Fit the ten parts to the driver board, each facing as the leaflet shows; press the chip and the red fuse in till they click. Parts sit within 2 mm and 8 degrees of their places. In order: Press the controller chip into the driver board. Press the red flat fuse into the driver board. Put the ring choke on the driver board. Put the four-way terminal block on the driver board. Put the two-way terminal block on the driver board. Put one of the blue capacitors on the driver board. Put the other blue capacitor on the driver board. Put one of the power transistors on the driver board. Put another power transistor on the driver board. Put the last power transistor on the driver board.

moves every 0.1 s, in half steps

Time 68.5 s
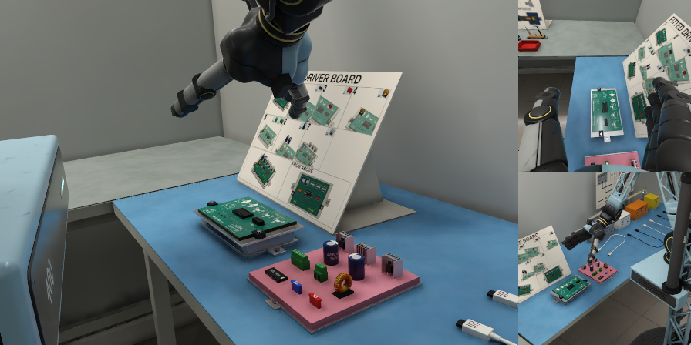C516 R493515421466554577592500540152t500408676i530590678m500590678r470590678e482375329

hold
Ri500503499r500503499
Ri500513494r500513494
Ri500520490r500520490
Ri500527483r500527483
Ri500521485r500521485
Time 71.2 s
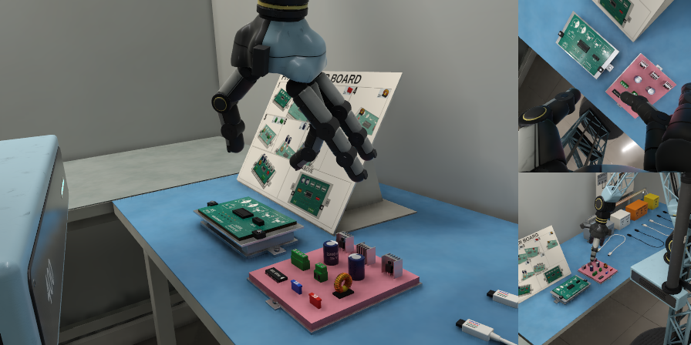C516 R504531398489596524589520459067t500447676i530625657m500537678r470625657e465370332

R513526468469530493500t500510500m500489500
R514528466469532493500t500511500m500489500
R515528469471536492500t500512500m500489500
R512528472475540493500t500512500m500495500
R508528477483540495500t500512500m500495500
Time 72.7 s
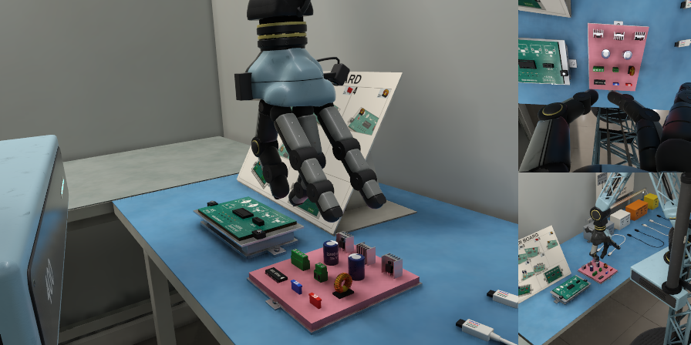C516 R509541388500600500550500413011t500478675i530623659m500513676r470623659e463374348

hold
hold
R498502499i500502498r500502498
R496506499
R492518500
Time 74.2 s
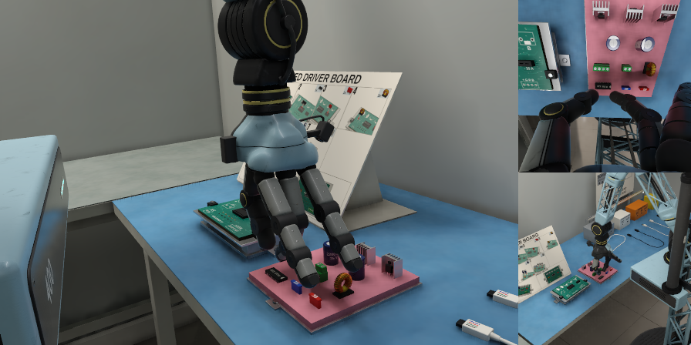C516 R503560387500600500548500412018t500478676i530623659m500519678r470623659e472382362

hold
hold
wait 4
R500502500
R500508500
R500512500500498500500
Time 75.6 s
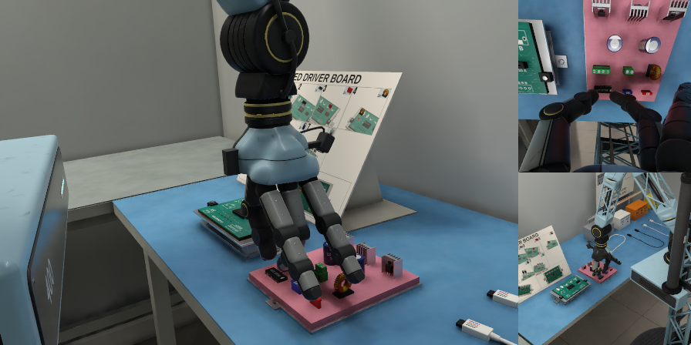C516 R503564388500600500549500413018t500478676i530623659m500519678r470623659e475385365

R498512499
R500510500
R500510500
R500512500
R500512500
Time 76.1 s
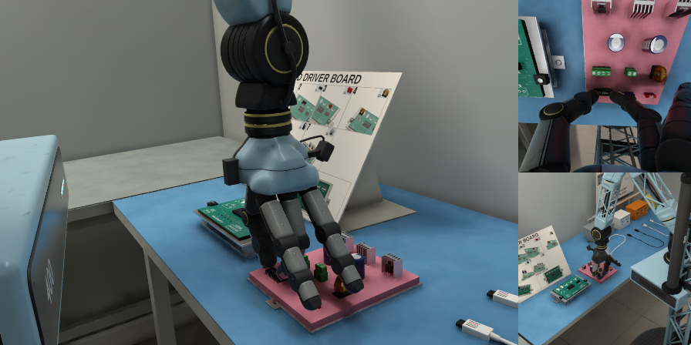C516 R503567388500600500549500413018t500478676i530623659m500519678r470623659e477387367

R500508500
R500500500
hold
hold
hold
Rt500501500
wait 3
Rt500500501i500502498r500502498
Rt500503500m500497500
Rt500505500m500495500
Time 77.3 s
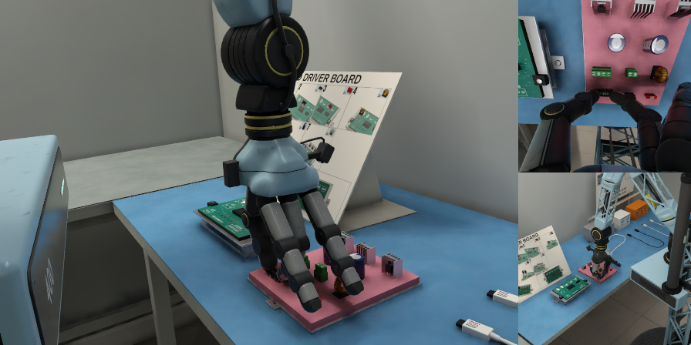C516 R503568388500600500549500413017t500479676i530622659m500519678r470622659e478387367

Rt500505500
Rt500505500m500499500
Rt500502499m500497499
Rt500503499i500499500m500495498r500499500
R501496498i500498502r500498502
R501486498i500498502r500498502
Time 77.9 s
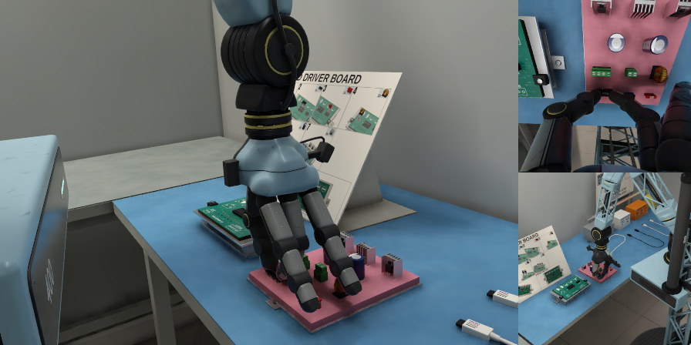C516 R503567388500600500549500413012t500482676i530618663m500517678r470618663e478387367

R500468500i500499500r500499500
R500450500500498500500
R499448504500488500500i500498501r500498501
R498464508500476500500i500494504r500494504
R497482518500456500500
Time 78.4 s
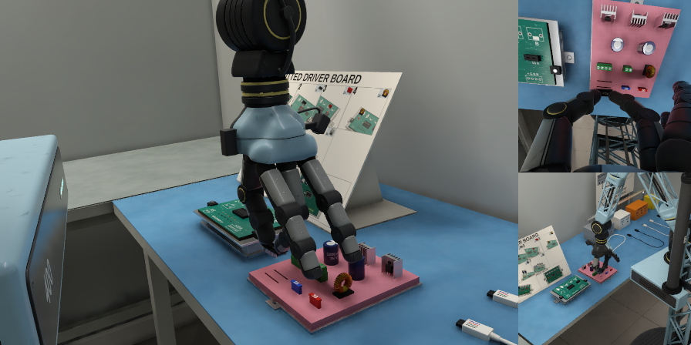C516 R503557388500600500556500417012t500482676i530615664m500517678r470615664e470381360

R494494527500432500500
R490498537500414500500
R487500546500402500500
R486500556500398500500
R484500564500396500500
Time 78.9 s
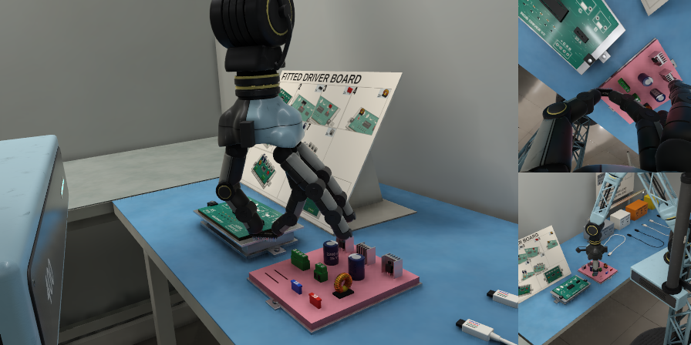C516 R500556399500600500598500481012t500482676i530611667m500517678r470611667e473382360

R483500568500394500500
R481500567500394500500
R481500567502396501500
R483500568501396502500
R483500568501396502500
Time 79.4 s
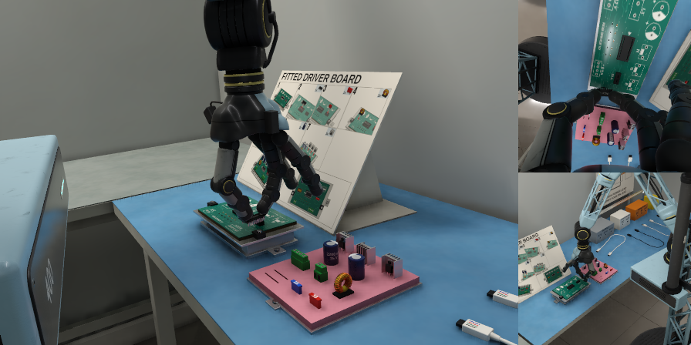C516 R495556417500600500571500570012t500482676i530611667m500517678r470611667e480386363

R483500568502396501500e545526511
R482500563502396501500e547526509
R486500556502396501500e548528507
R489500547502404501500e544526506
R490500537500416500500e539524503
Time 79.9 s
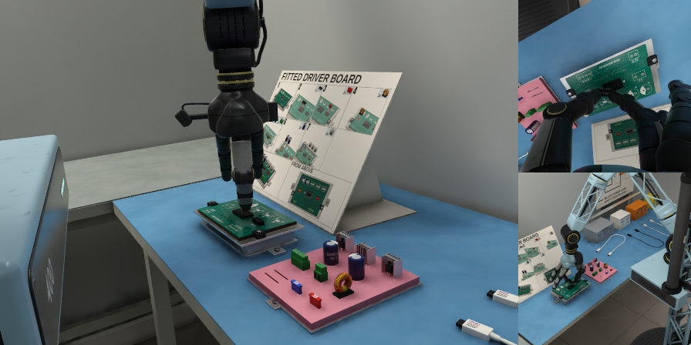C516 R491556433500600500485500599012t500482676i530611667m500517678r470611667e491393366

R493502525500436500500
R496506513502458501500
R498506508502476501500
R499506502
hold
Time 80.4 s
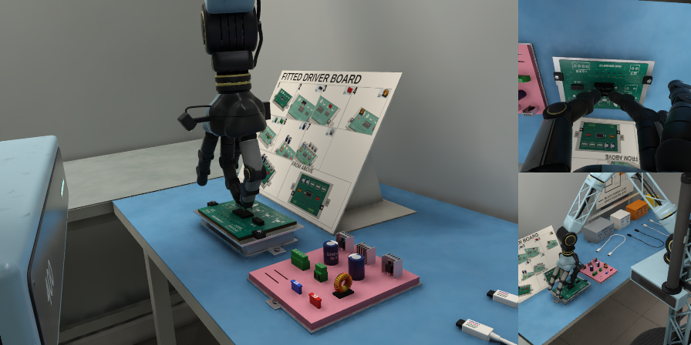C516 R490558436500600500451500587012t500482676i530611667m500517678r470611667e496396367

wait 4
R500500500
hold
hold
hold
R498502499500498500500
R496504499
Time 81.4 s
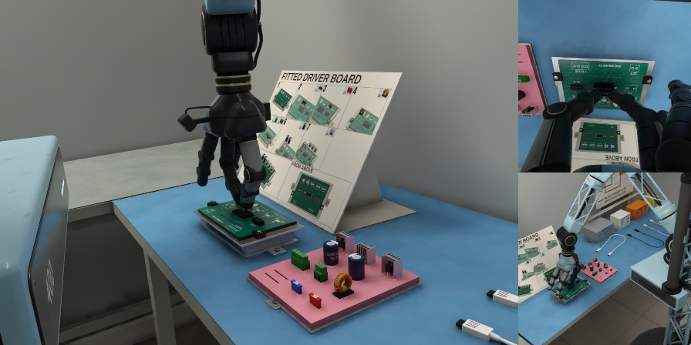C516 R490558437500600500451500587012t500482676i530611667m500517678r470611667e496397367

R496506499
R499508498
R501510498
R500510500
R500508500
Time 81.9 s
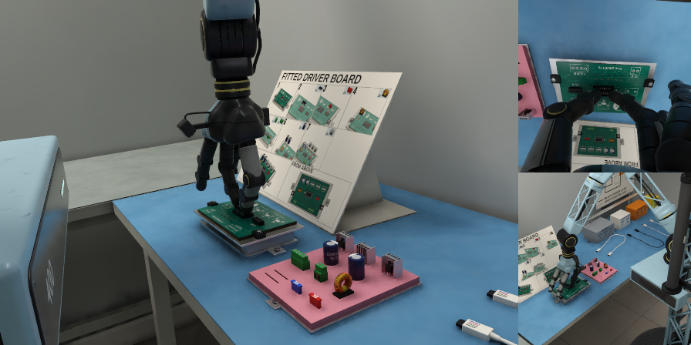C516 R489560436500600500451500587012t500482676i530611667m500517678r470611667e497398369

R500506500
R500508500
R500512500
R500514500
R500516500
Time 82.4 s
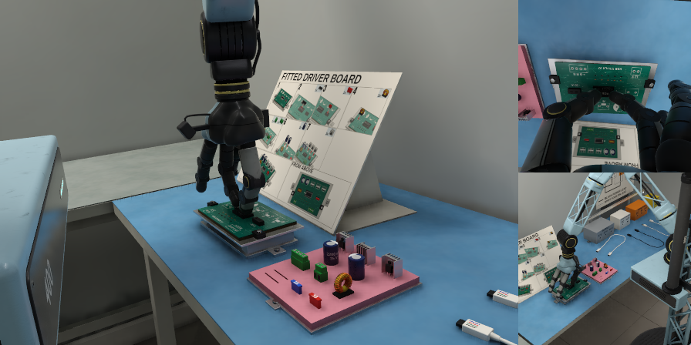C516 R489561436500600500451500587013t500482676i530611667m500518678r470611667e497398369

R500518500
R500520500500500500500
R502500501
hold
R500502500
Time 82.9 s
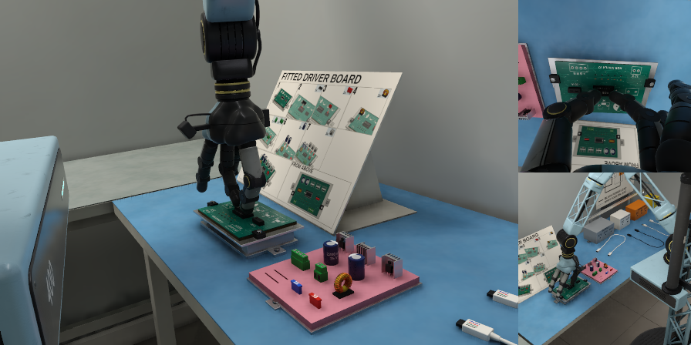C516 R490561437500600500451500587013t500482676i530611667m500518678r470611667e496398369

hold
hold
hold
R500500500
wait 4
Rt500502499i500502499m500496499r500502499
Rt500499499i500507495m500498499r500507495
Rt500498500i500512491m500501500r500512491
Rt500497500i500511491m500502500r500511491
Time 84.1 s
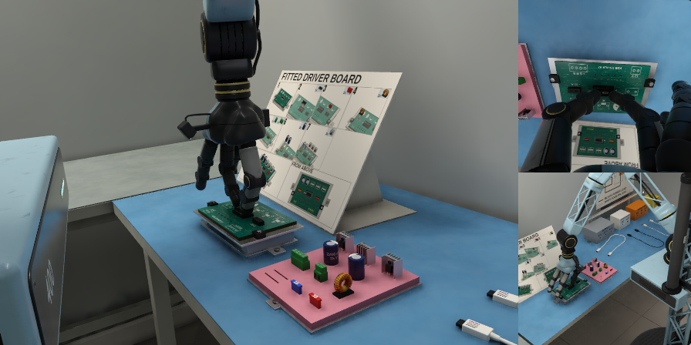C516 R490561437500600500451500587013t500481676i530618663m500517678r470618663e496398369

hold
Rt500497500
R501494498
R499488498t500499500m500499500
R499480498t500505500m500495500
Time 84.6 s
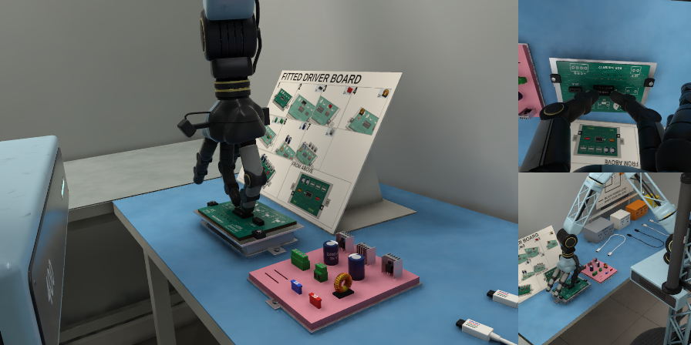C516 R490559436500600500451500587018t500478676i530624657m500519678r470624657e496397368

R501476498t500505500
R505480489t500505500m500496500
R509492476t500502499i500499501m500496498r500499501
R518498453502500501500t500501500i500501500m500499500r500501500
R527500427m500498500
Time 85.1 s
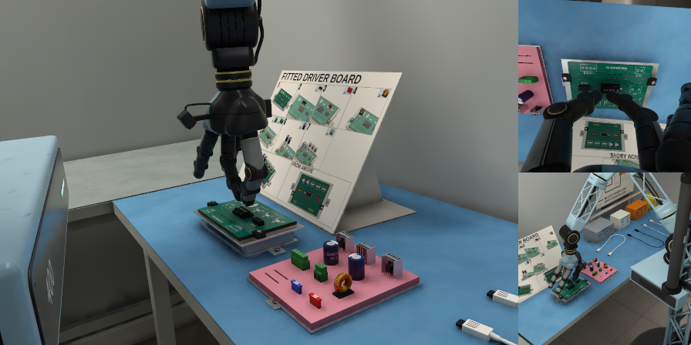C516 R491556431500600500451500587007t500483675i530624657m500513677r470624657e496393363

R537498398502502501500t500502499i500496504m500496499r500496504
R543500379501500502500t500501500i500499501m500501500r500499501
R545500369501500502500m500502500
R548500368501500502500m500502501
R545500371i500502498r500502498
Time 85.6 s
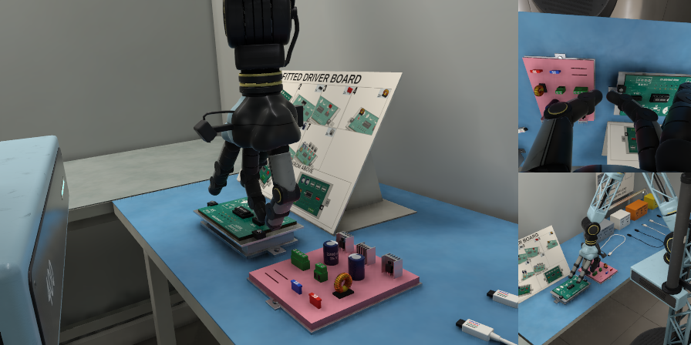C516 R502556401499600503451497587006t500484675i530622659m500513678r470622659e498386343

R544502375502500501500e490476433
R541502385502502501500i500503497r500503497e485478444
R537502398e496486447
R531506419499500502500e508494457
R521512448e513502475
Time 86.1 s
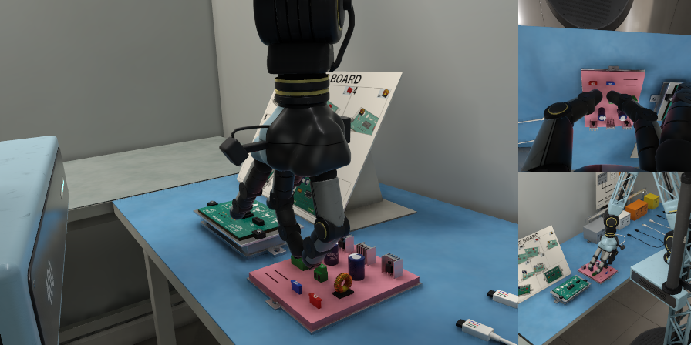C516 R512557373497600505451494587006t500484676i530622659m500513678r470622659e497381327

R510514474500500500500
R503510488
R501506496
hold
hold
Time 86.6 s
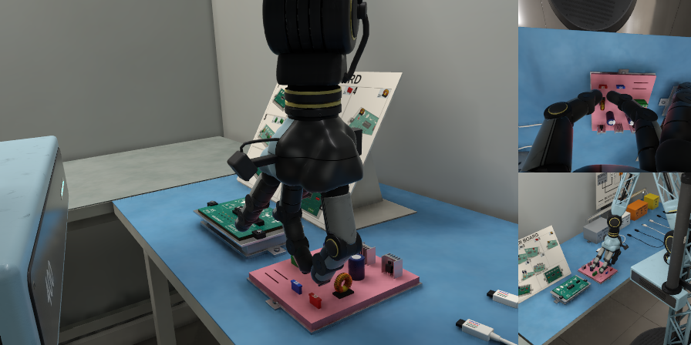C516 R513559369497600505451494587006t500484676i530622659m500513678r470622659e499382326

hold
hold
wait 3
R500506500
R500512500
R500520500
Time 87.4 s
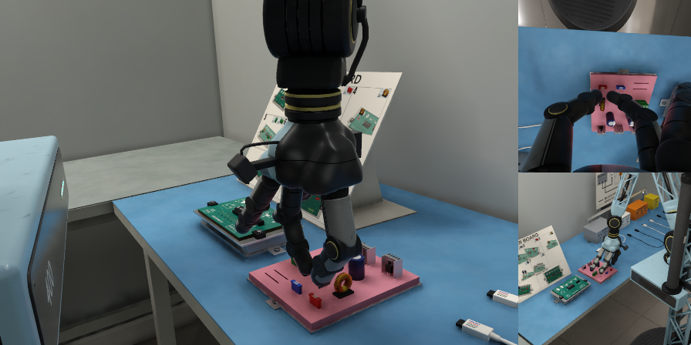C516 R514560369497600505451494587006t500484676i530622659m500513678r470622659e500383327

R500524500
R500524500498500499500
R500520500
R500514500
R500508500
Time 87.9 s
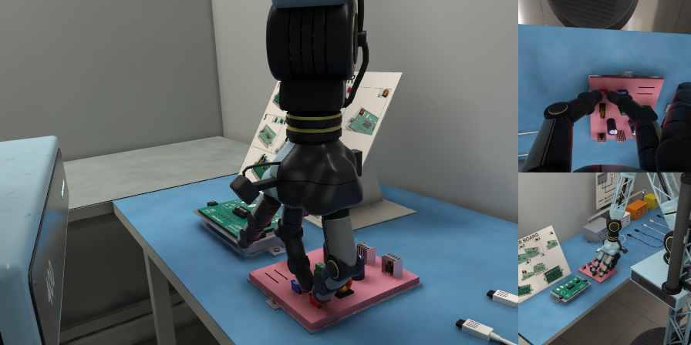C516 R514566369497600504451495587006t500484676i530622659m500513678r470622659e503386334

hold
hold
Rt500501500i500503497m500498500r500503498
Rt500504500m500495500
Rm500498500
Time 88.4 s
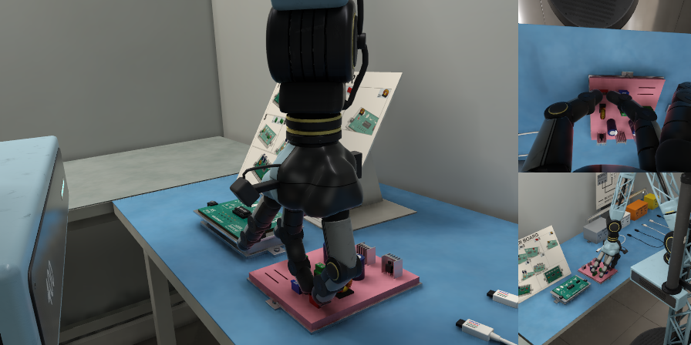C516 R514566369498600504451495587004t500485676i530622660m500512678r470623658e503386334

Rt500504500i500503497m500500499
Rt500505500
Rt500502499i500503497m500494498
Rt500509496i500500499m500482493r500495505
Rt500515492i500497503m500472486r500493506
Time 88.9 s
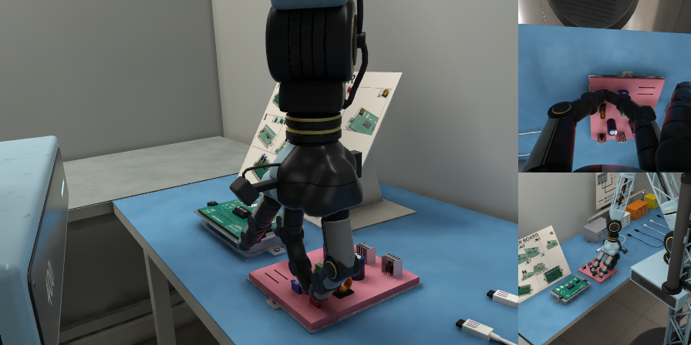C516 R514566369498600504451495587000t500490675i530620661m500510677r470624658e503386334

Rt500517491i500494505m500470484r500493506
Ri500494505r500490508
Ri500493505m500470483r500494505
Ri500494504r500495503
Ri500496503r500497502
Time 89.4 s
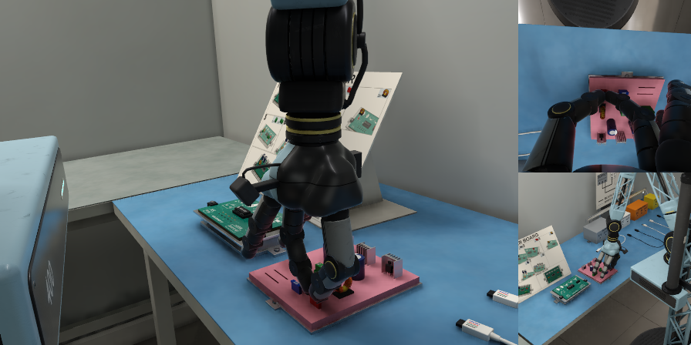C516 R514566369498600504451495587000t500489675i530610669m500509678r470610669e503386334

Ri500495503r500496502
Ri500496502r500495503
hold
R501492498i500497502r500495503
R501480498i500495503
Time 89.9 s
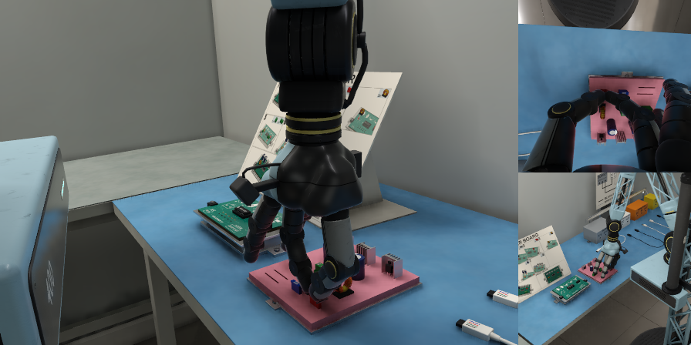C516 R514565369497600504451495587000t500489675i530605672m500509678r470604673e503386334

R500460500
R499448502i500499501
R496452515i500499500
R489464532501500502500i500501499r500499500
R482482563
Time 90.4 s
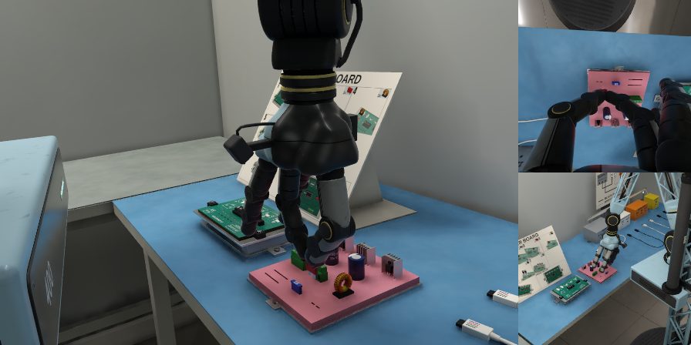C516 R512554373498600504451495587000t500489675i530600674m500509678r470601674e496380325

R473494588i500498500r500499500
R466500611i500497501r500497501
R462500620i500496502r500496502
R461500624i500496502r500496502
R461500622
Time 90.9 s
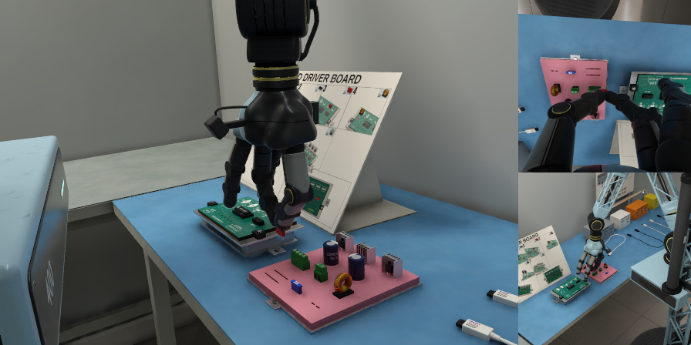C516 R504554400497600504451495587000t500489675i530597675m500509678r470596676e495384342

R463500614
R468502599
R477504573
R487506546
R494506521
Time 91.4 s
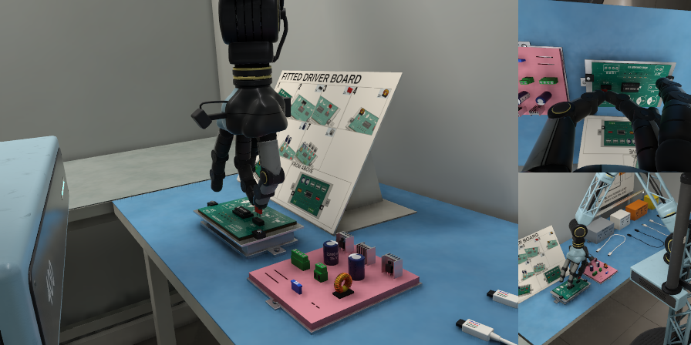C516 R497555423497600504451495587000t500489675i530595676m500509678r470595676e494389356

hold
R499502502
hold
hold
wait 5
R501502498
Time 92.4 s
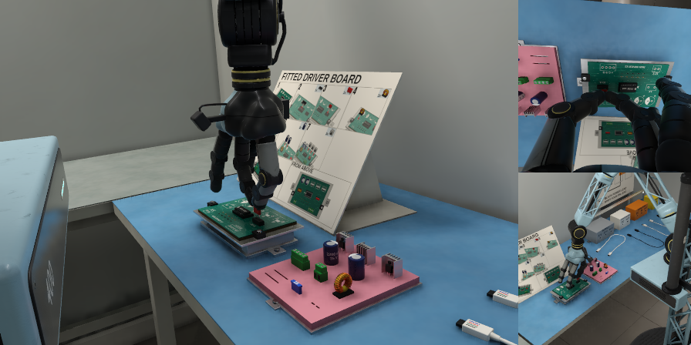C516 R497555424497600505451494587000t500489675i530595676m500509678r470595676e495390357

R501504498
R501506498
R500506500
R500506500
R498506499
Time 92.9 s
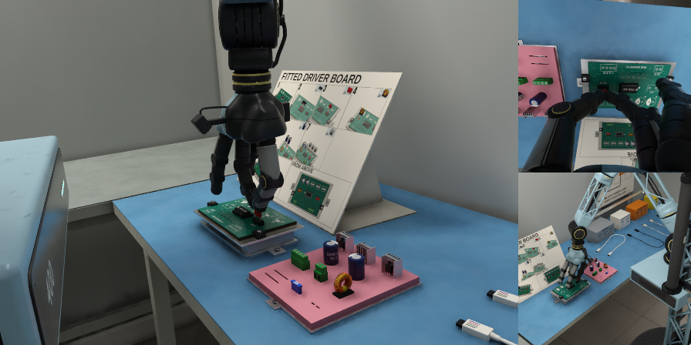C516 R497557424497600505451494587000t500489675i530595676m500509678r470595676e495390358

R498508499
R501508498
R501510498
R501512498
R501514498
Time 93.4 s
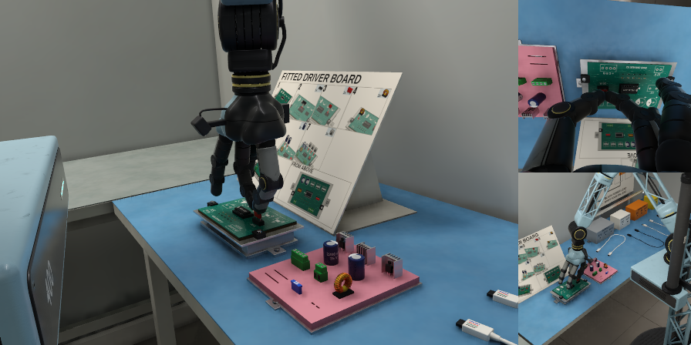C516 R497557424497600505451494587000t500489675i530595676m500509677r470595676e495391358

R501514498
R501516498
R499516498
R499514498
R500500500
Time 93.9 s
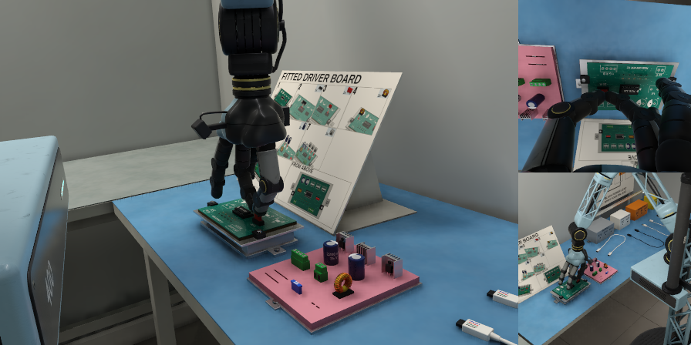C516 R497558424497600505451494587000t500489675i530595676m500509677r470595676e495391359

hold
hold
hold
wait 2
R501500498t500516491i500501499m500472484r500501499
Rt500509495i500511494m500483491r500511494
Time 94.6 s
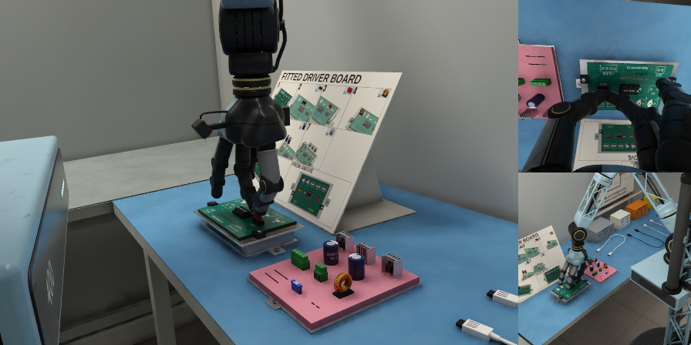C516 R497558424497600505451495587000t500489675i530595676m500509678r470595676e495391359

Rt500498499i500520489m500499498r500519489
Rt500492501i500520488m500507500r500521487
Rt500491502i500516489m500509501r500518487
Rt500491502i500511491m500507501r500512490
Ri500508493m500503501r500507494
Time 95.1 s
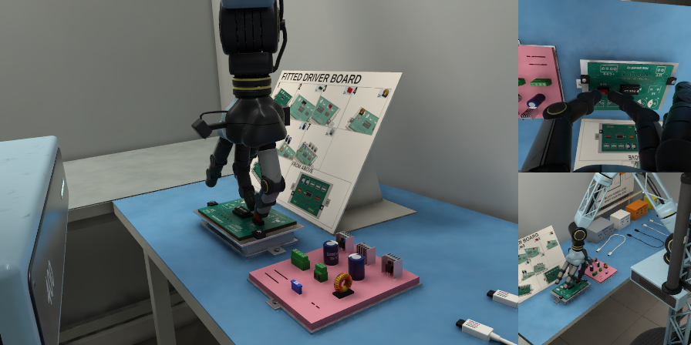C516 R497558424497600505451494587011t500482676i530621661m500516678r470621660e495391359

Rt500499500i500504496
R498498499t500501500
R498490499
R500482500t500499500m500502500
R501476498
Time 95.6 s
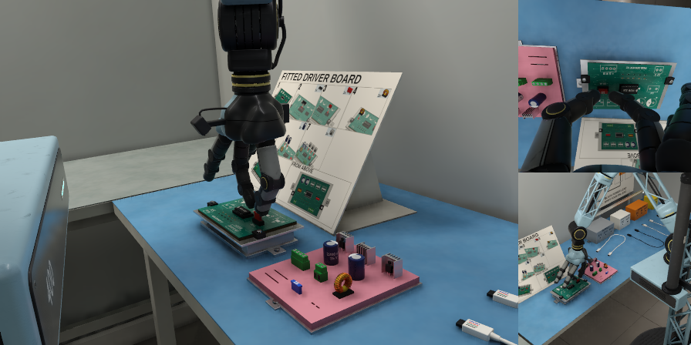C516 R496556424497600505451495587014t500481676i530625657m500517678r470625657e495390358

R504478493m500501500
R509486482498500499500
R521496462
R535500435499500498500
R548500410499500498500
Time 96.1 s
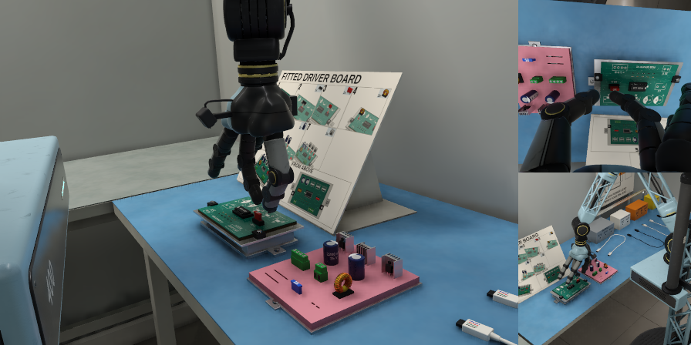C516 R501554416498600504451496587016t500479676i530625657m500518678r470625657e494387351

R555498393496500499500
R561500386496500499500
R562500385496500499500
R559502388496500499500
R553510401497500497500
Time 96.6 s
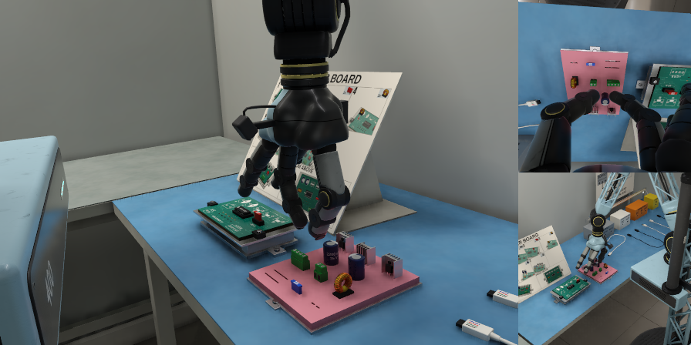C516 R516553387499600502451498587016t500479676i530625657m500518678r470625657e498383334

R544516419497500497500
R530524446
R518524468
R506520487
R501510496498500499500
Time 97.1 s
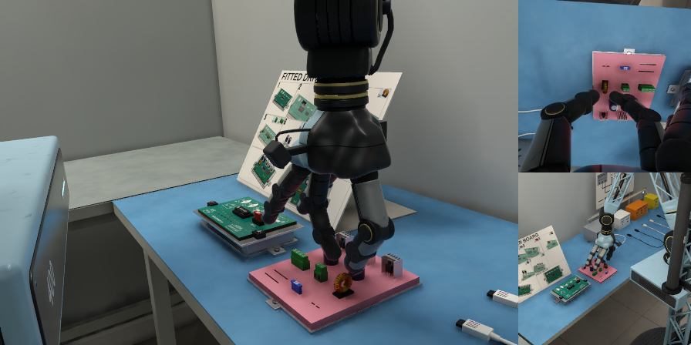C516 R523559374500600501451499587016t500479676i530625657m500518678r470625657e502384330

R500506500
hold
hold
hold
hold
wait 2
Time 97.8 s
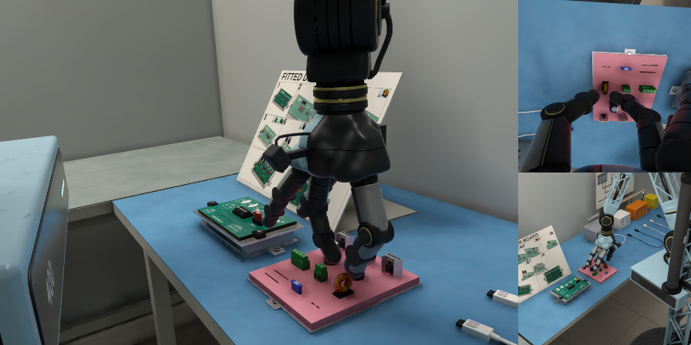C516 R523559374500600500451500587016t500479676i530625657m500518678r470625657e502385331

R500504500
R499510502
R499518502
R500522500
R498524499
